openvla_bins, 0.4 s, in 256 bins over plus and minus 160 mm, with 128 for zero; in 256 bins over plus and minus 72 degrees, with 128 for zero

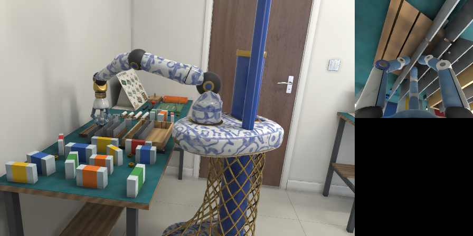R -426 30 1529, -5 96 29, 99 9 -13, 21, tips 0 -19 146, 16 9 147, -16 9 147. Base. Camera 1342, 5 -96 -28

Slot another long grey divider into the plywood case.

128 128 128 128 128 128 20 128 132 128 125 126 128 132 126 128 128 128 128
